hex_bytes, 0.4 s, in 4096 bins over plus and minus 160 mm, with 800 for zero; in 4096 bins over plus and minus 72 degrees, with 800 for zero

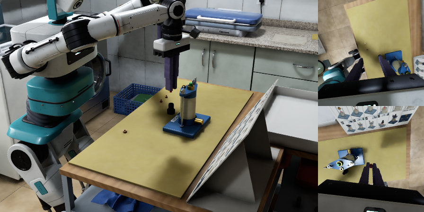R 44 482 1194, 0 100 0, -69 0 -73, 12. L 41 464 1534, 0 100 0, 84 0 -54, 60. Base. Camera 713, 0 42 91, 100 -1 0

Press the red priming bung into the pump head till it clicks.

8027F2801800800800FFF80A7F57FC800800800886800800901
